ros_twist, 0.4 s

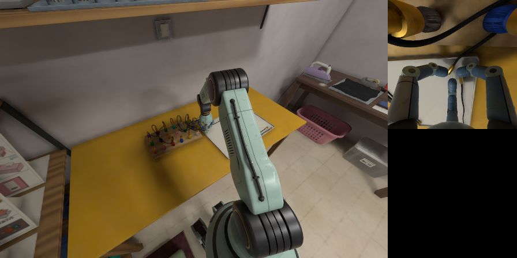R 489 -246 20, -9 -7 -99, 81 -59 -3, 18, tips 0 -17 132, 15 8 132, -14 8 132. Base. Head -34 49. Camera 38 166 713, 55 -37 -75, -56 -83 0

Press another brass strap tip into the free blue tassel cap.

twist: {linear: {x: 0.001, y: -0.002, z: -0.036}, angular: {x: -0.03, y: -0.05, z: -0.01}}
gripper: {position: 0.009}
thumb: {thumb_x: 0.000, thumb_y: 0.004, thumb_z: 0.000}
index: {index_x: -0.005, index_y: -0.003, index_z: -0.002}
middle: {middle_x: 0.004, middle_y: -0.003, middle_z: -0.002}
cmd_vel: {linear: {x: 0.000, y: 0.000}, angular: {z: 0.000}}
head: {pan: 0.00, tilt: 0.00}
